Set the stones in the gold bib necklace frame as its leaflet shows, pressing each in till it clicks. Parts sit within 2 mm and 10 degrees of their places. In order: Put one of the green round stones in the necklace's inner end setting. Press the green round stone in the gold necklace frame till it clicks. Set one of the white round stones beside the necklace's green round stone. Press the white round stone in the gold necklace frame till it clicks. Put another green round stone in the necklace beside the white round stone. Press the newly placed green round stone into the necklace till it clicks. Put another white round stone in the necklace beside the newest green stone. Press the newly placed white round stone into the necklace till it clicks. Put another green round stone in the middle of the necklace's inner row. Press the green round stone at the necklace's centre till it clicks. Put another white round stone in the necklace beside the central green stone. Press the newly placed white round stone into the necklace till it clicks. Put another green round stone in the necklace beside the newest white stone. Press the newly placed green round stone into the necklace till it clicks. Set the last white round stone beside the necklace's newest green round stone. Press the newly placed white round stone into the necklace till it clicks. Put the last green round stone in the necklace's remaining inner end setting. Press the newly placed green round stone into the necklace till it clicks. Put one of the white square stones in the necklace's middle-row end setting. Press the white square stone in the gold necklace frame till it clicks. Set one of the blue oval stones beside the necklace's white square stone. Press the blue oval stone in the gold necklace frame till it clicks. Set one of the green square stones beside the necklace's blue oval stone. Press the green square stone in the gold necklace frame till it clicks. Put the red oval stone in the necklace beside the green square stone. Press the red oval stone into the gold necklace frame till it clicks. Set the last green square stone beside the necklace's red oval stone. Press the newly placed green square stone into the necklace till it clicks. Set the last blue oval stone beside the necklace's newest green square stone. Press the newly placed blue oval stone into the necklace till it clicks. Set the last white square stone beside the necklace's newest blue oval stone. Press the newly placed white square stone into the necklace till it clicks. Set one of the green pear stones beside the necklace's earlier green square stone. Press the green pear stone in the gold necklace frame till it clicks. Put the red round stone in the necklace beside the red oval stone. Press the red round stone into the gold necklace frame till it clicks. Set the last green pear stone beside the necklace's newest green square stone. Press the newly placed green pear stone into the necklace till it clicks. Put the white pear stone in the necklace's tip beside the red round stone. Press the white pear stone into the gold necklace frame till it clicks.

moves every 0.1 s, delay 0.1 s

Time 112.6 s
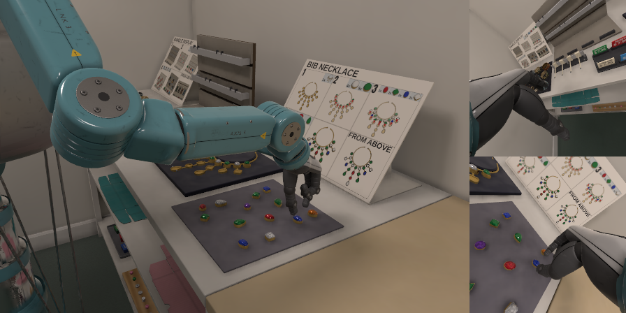C523 R533597410500600500572500569013t515527624i515567625m506543574e458534354 L350547533500600500449500414096t515512623i521394624m504394625e282541491

hold
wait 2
R500509500500502500500
R499518500500504500500
R499517500
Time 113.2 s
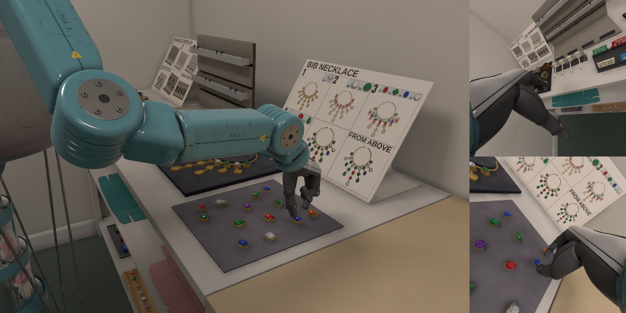C523 R533599410500600500573500568013t515527624i515567625m506543574e458535354 L350547533500600500449500414096t515512623i521394624m504394625e282541491

R500511500
R500505500
R500502500
hold
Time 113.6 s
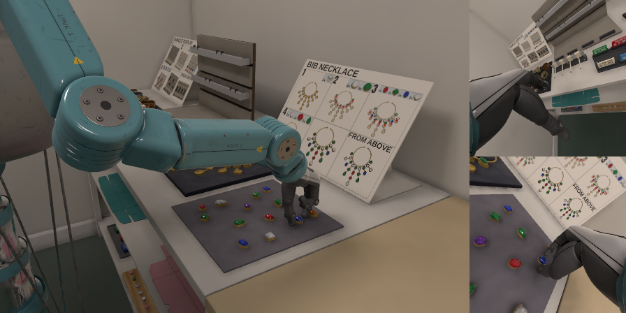C523 R533603411500600500574500567013t515527624i515567625m506543574e457537356 L350547533500600500449500414096t515512623i521394624m504394625e282541491

hold
Rt500504500i500496500
hold
Rt500504500i500496500
R500500500t500504500i500495500
hold
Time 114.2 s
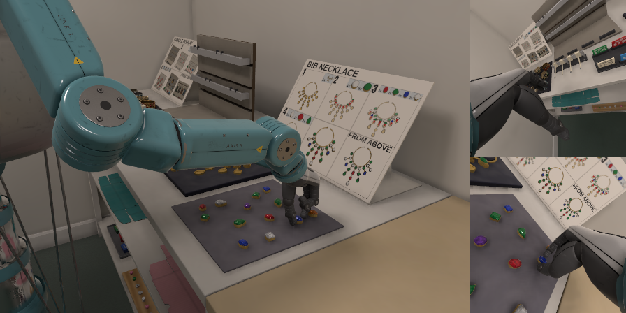C523 R533603411500600500574500567008t515531624i515564625m506543574e457537356 L350547533500600500449500414096t515512623i521394624m504394625e282541491

Rt500504500i500495500
Rt500501500i500499500
Rt501503499i501496499m500500499
Rt501504498i501495498m500500497
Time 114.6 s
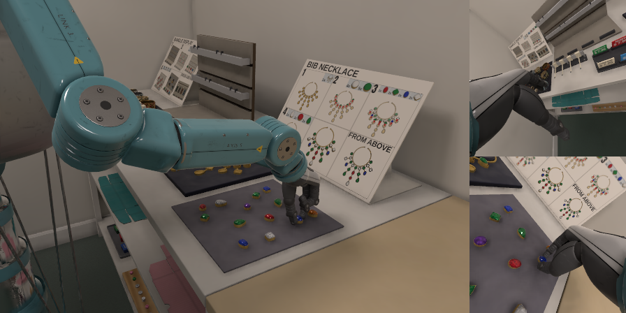C523 R533603411500600500574500567004t515533624i515561626m506543574e457537356 L350547533500600500449500414096t515512623i521394624m504394625e282541491

Rt500506498i501493498
Rm500500497
Ri500495499m500500497
Rm500500497
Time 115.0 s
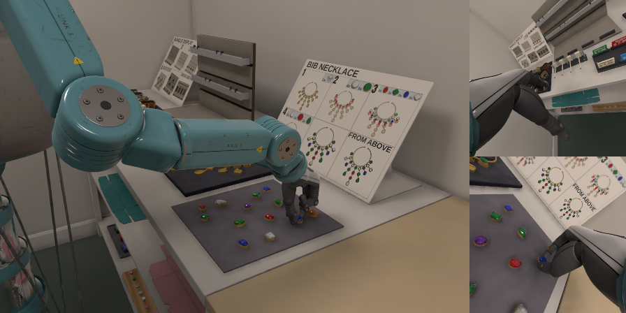C523 R533603411500600500574500567003t515533624i516559625m506544571e457537356 L350547533500600500449500414096t515512623i521394624m504394625e282541491

Rt501506499m500500497
hold
R500497500
R500490501500499500500
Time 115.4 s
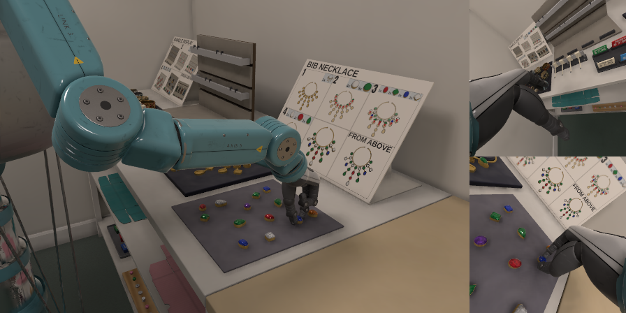C523 R533603411500600500574500567003t515533624i516559626m506544568e457537356 L350547533500600500449500414096t515512623i521394624m504394625e282541491

R495485508500494500500
R486483521500488500500
R477485532500484500500
R473488539500483500500
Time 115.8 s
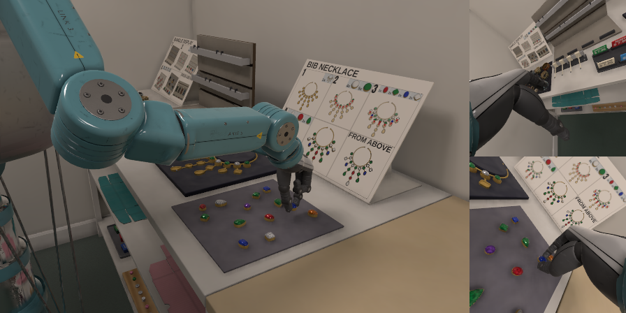C523 R529597416500600500566500575003t515533624i516560626m506544568e458535355 L350547533500600500449500414096t515512623i521394624m504394625e282541491

R472492542500482501500
R472494542500482501500
R472495542501483500500
R471496543501483500500
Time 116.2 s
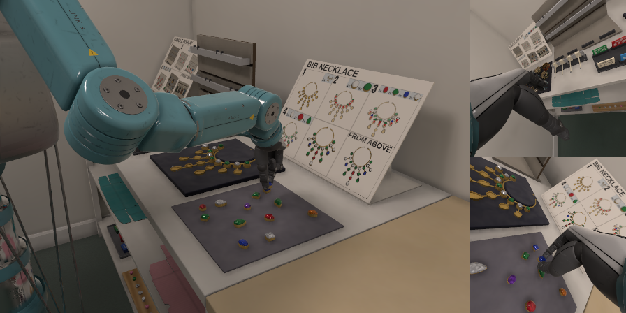C523 R517593434500600500545500590003t515533624i516560626m506544568e462535358 L350547533500600500449500414096t515512623i521394624m504394625e282541491

R470497543500483501500e508507522
R471498542500483501500m500500499e508508525
R471499542501482501500e507508526
R471499542501482500500
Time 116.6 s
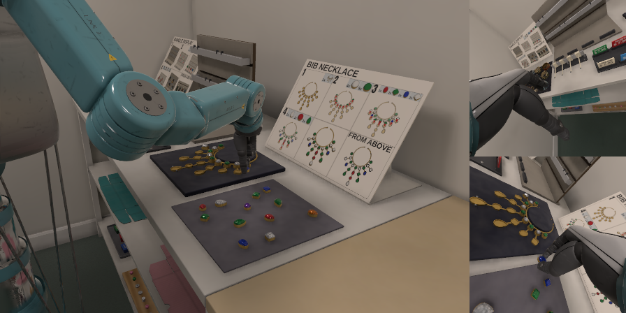C523 R505592452500600500521500598003t515533624i516560626m506544567e465537366 L350547533500600500449500414096t515512623i521394624m504394625e282541491

R471499542500483500500
R471500543500483500500
R472500543500483500500
R471501542501483501500
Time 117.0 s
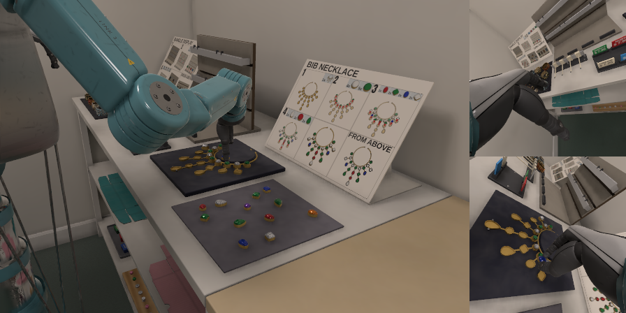C523 R493592471500600500495500600003t515533624i516560626m506544567e468540380 L350547533500600500449500414096t515512623i521394624m504394625e282541491

R471502542501482501500
R471503542500482500500
R473504541500483500500
R475506537500483500500
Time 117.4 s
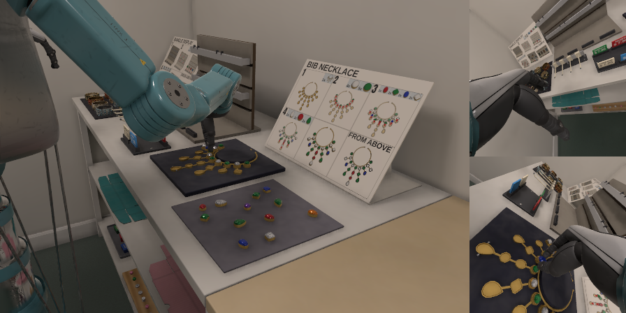C523 R481593489500600500469500595003t515533624i516560626m506544567e468542397 L350547533500600500449500414096t515512623i521394624m504394625e282541491

R480507529501485500500
R488508516501489500500
R495508507500494500500
R499505502
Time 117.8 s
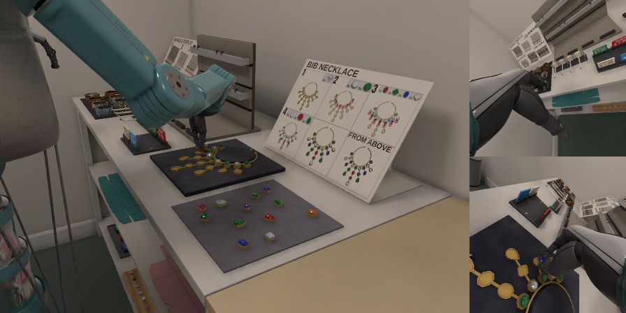C523 R474597499500600500451500587003t515533624i516560626m506544567e466541412 L350547533500600500449500414096t515512623i521394624m504394625e282541491

R501502500
hold
hold
hold
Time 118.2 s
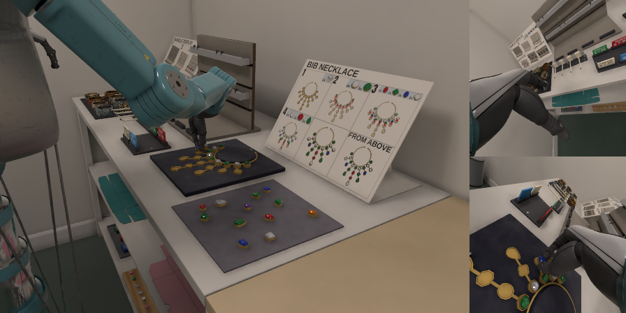C523 R474598499500600500451500587003t515533624i516560626m506544567e466541413 L350547533500600500449500414096t515512623i521394624m504394625e282541491

R500503501500499500500
R500506501
R500506501
R500504500
R500502500
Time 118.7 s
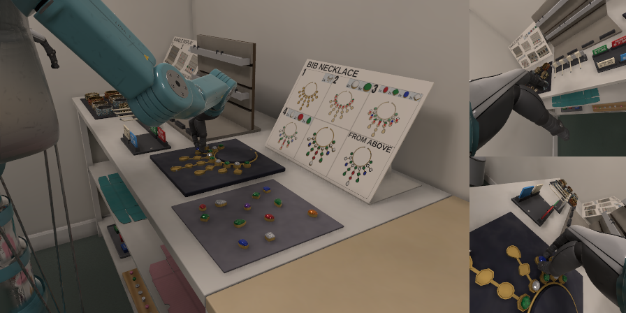C523 R474599500500600500450500587003t515533624i516560626m506544567e465541414 L350547533500600500449500414096t515512623i521394624m504394625e282541491

hold
hold
hold
R500501500t500503499i500497499
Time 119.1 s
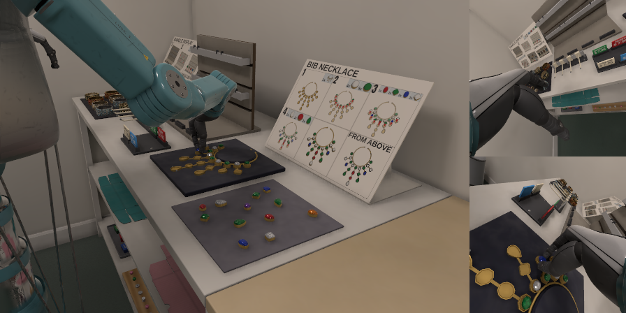C523 R474600500500600500450500587003t515533624i516560626m506544567e465541414 L350547533500600500449500414096t515512623i521394624m504394625e282541491

Rt500501500i500499500
R500501500t500499500i500501500
Rt500498500i500502500
R500500500t500498500i500503500
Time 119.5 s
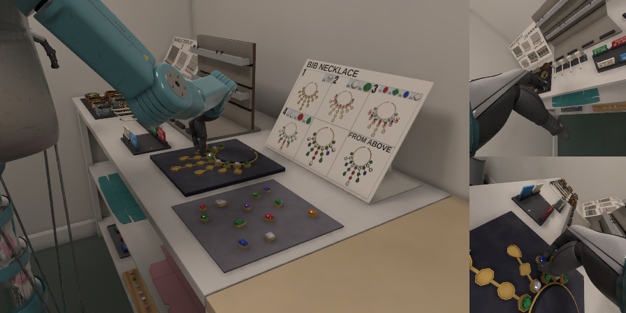C523 R474600500500600500450500587005t515532624i516561626m506544567e465541415 L350547533500600500449500414096t515512623i521394624m504394625e282541491

R500499500t500497500i499503500
R500496500t500495500i499506500m500500502
R500492500t500496500m500501503
R498490503i500503500m500501504
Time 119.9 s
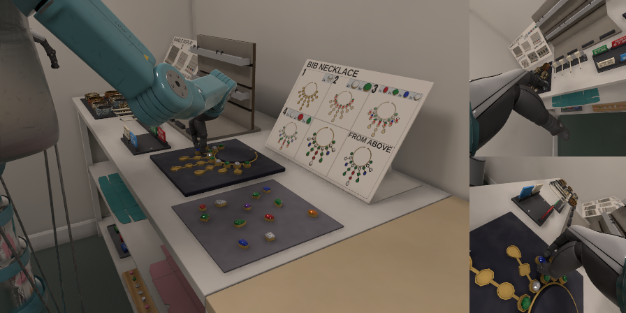C523 R474599500500600500450500587011t515528624i515565626m506544568e465541414 L350547533500600500449500414096t515512623i521394624m504394625e282541491

R495490507m500501503
R493494511
R493498512m500500502
R495503507
